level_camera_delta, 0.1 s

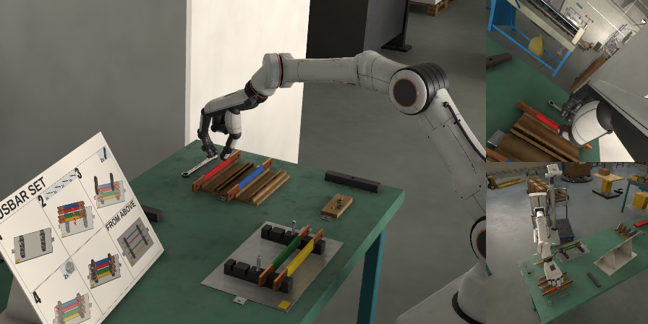R -31 838 1927, -6 100 3, -89 -7 46, 14, tips 22 48 177, 34 84 178, 9 84 178, -14 57 94, -31 55 84. Base. Camera 1772, 2 41 91, 100 -4 0

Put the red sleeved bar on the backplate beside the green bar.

R499507500501500501499t500500500i500500500m500499500r500500500l500500500 B500500500
